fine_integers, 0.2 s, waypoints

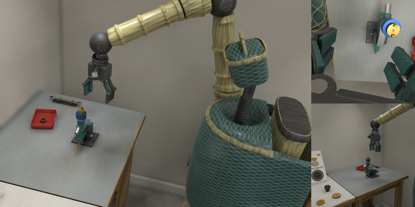R 618 -30 278, -1 0 -100, 97 -23 0, 90. Camera 244 1119 1033, 10 -84 -54, -97 -20 13
61813,-2963,27774,-24592,-19547,113,9035

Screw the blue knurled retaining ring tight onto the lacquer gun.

done
